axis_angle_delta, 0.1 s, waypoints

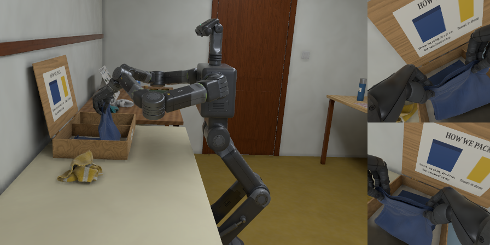R 566 -72 1037, -1 37 -93, 100 1 0, 0, tips 17 39 125, 22 54 127, 2 49 126, -12 47 122, -27 49 109. L 563 65 1039, 0 -24 -97, -100 0 0, 1, tips 14 -34 126, 21 -49 125, 3 -51 127, -13 -47 122, -28 -49 109. Base. Camera 290 1898 1447, -7 -97 -24, -100 6 5

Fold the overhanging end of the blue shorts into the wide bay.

right position: 2.8 0.0 -1.7; rotation: 0.22 -0.91 -0.35 0.6; thumb: 0.5 4.3 -2.6; index: -0.3 -2.7 -1.3; middle: 0.4 -1.4 -0.8; little: 0.0 0.0 0.0
left position: 3.0 -0.1 -1.8; rotation: -0.02 -1.00 -0.02 0.6; gripper: 0.0; thumb: 0.7 -4.8 -2.6; index: -0.3 2.4 -1.3; middle: 0.3 1.6 -1.0; ring: 0.0 0.0 0.0; little: 0.0 -0.1 0.0
base: -0.1 0.0 0.0
